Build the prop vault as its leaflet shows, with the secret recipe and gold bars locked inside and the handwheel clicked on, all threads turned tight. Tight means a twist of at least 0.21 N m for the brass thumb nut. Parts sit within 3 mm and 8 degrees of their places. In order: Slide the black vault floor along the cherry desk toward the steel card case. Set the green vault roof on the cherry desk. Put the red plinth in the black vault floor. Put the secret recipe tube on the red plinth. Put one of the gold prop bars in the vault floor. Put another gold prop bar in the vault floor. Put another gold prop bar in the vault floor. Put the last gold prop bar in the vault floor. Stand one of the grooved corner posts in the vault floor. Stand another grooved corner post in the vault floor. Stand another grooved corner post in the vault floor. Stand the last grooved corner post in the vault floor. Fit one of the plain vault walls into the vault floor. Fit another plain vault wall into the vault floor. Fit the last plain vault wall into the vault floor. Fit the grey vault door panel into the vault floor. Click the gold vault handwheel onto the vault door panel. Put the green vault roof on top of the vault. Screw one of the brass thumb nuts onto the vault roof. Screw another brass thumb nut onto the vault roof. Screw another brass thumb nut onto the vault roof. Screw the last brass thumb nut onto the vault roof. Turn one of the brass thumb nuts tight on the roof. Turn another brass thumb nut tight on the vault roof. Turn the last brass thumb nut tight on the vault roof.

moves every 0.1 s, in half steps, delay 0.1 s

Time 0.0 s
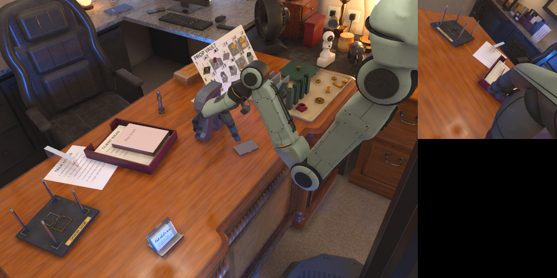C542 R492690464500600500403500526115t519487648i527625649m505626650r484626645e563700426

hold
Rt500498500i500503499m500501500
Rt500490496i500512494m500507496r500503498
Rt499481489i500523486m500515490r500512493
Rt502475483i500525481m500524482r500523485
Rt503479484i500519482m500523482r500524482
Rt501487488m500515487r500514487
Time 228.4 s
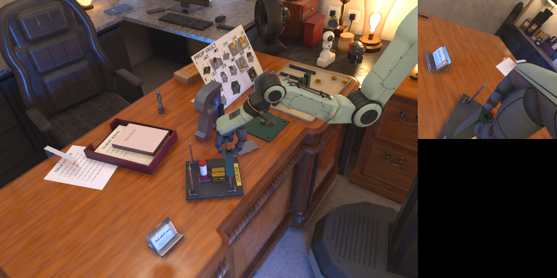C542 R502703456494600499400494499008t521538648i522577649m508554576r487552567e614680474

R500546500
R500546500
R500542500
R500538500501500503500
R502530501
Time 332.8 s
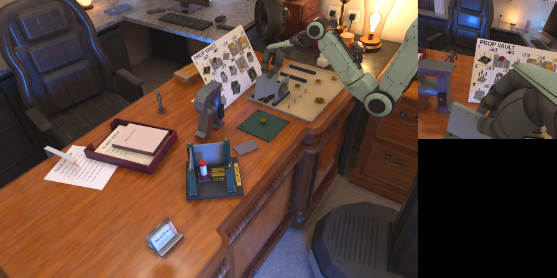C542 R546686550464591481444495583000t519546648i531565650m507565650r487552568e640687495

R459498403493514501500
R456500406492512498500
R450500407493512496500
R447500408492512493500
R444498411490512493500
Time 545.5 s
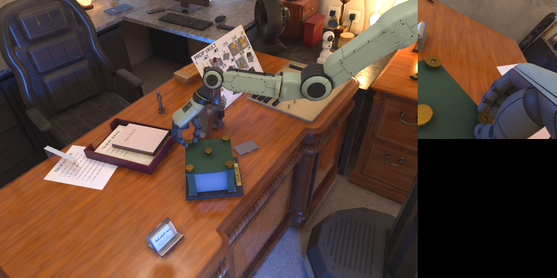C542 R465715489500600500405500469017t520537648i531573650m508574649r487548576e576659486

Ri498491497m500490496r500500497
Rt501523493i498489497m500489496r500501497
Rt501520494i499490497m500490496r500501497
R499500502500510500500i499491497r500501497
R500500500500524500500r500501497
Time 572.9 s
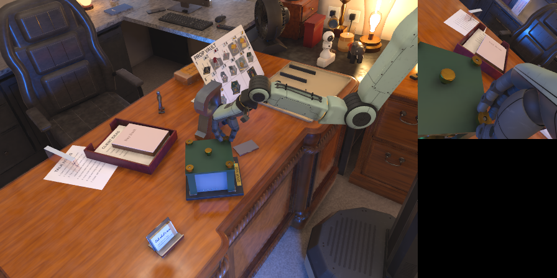C542 R500715490500600500412500547015t520538649i532572649m508573649r487551567e611682475

R497500501500514500500
R499500502500514500500
R499500502500514500500
R499500502500514500500m499484493
R498500504500516500500
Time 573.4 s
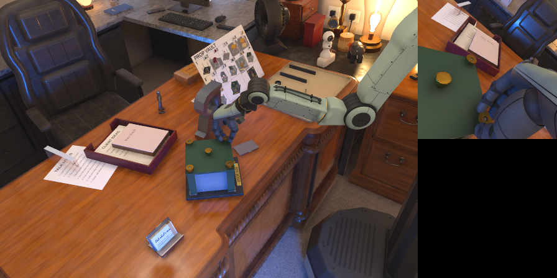C542 R500715490500600500418500558015t520538648i532572649m508573650r487551567e610682474

R498500504500516500500
R500500504501516498500
R500500504501514498500
R500500504500514500500
R500500504500512500500
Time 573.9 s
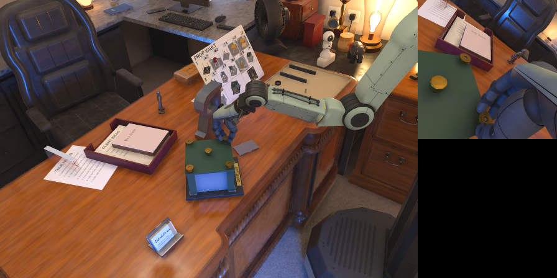C542 R499715490500600500426500567015t518538648i532571649m508573650r487551567e608681473

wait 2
Rt510525491i497490496m499487494
Rt504509498i499497499m500496498
Rt500499500i500501500m500501500
hold
Rt501500500i500501500m500501500
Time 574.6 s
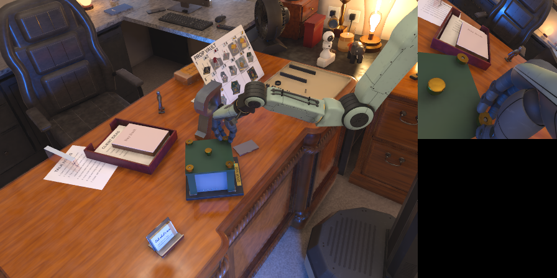C542 R499715490500600500428500570019t516535649i532572649m508574650r487551567e607681472

R502500501i500501500m500501500
Rt500499499i500502500m500503500
Rt501496499i499507500m500506500r500499504
Rt502492499i500511500m500508500r500498506
Rt502494500i499508500r500499507
Rt501497501r500499507
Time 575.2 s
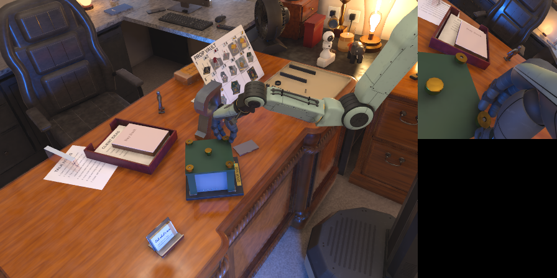C542 R499715491500600500429500570027t517532648i532578649m508579650r487551569e607681473

Rt501501501r500499506
R498498499r500499505
R500488500
R501478498
R500474496500498500500
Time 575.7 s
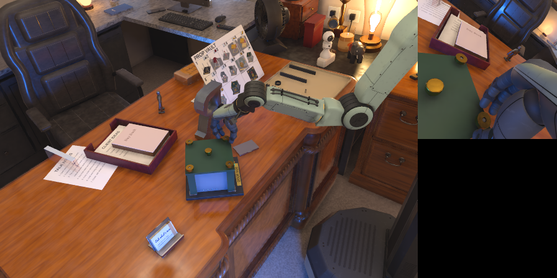C542 R499714491500600500429500570036t519529649i531584650m508583650r487549579e607681472

R500476491500494500500
R502478480500482500500
R502480467500472500500t500499500m500501500
R503486461500468500500
R502492458500466500500
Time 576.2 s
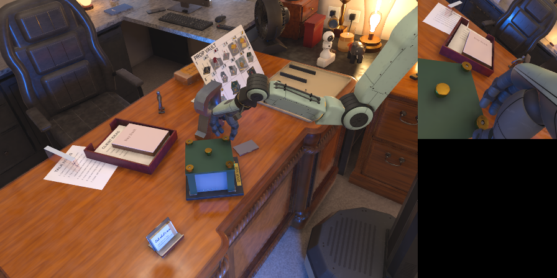C542 R500707486500600500420500561036t519529649i531584650m508584650r487549580e607681472

R503496461500466500500
R503496461498466499500
R503498465498470499500
R501500469500474500500
R501500469499476502500
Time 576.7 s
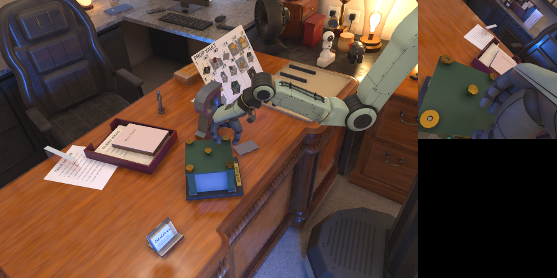C542 R500706475500600501406500533037t519528649i531584650m508584650r487549580e609682471

R502502467497474501500
R504504463498470499500
R503504461500468500500
R502508458500466500500
R504514459498466499500t500499500i499501501m500501500
